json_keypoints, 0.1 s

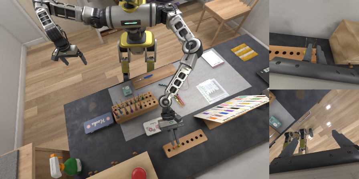R 323 -336 254, 0 0 -100, 0 -100 0, 110. L 735 238 130, 84 25 -48, 28 -96 1, 14. Base. Camera 822 113 835, -47 -12 -87, -6 99 -10
{"right": {"points": [322.9, -335.7, 373.5, 322.9, -270.7, 253.5, 322.9, -400.7, 253.5]}, "left": {"points": [634.4, 208.8, 187.8, 740.3, 222.1, 130.4, 730.6, 254.8, 130.2]}, "base": [0.0, 0.0, 0.000]}

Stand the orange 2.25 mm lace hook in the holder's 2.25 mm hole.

{"right": {"points": [322.9, -335.6, 373.6, 322.8, -270.7, 253.6, 322.9, -400.7, 253.6]}, "left": {"points": [650.2, 213.6, 178.7, 756.1, 226.5, 121.3, 746.5, 259.3, 121.1]}, "base": [-0.1, 0.1, 0.000]}
